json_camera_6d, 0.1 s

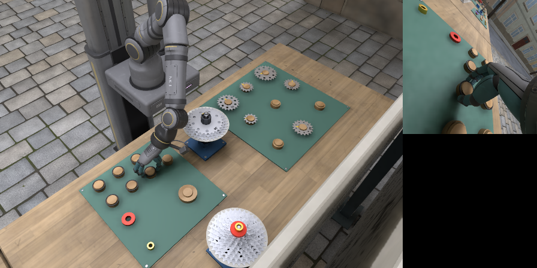R -168 123 1034, -2 65 76, -87 37 -33, 37, tips 13 15 105, 18 64 105, 3 65 105. Base. Camera 892, 1 -64 -77
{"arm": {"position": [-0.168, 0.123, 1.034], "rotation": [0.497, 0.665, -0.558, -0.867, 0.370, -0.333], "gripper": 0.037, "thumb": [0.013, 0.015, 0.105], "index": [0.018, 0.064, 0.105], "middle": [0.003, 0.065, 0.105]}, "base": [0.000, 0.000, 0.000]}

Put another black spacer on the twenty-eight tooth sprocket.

{"arm": {"position": [-0.168, 0.119, 1.029], "rotation": [0.497, 0.665, -0.557, -0.867, 0.370, -0.333], "gripper": 0.021, "thumb": [0.013, 0.019, 0.104], "index": [0.018, 0.061, 0.105], "middle": [0.003, 0.063, 0.105]}, "base": [0.000, 0.000, 0.000]}
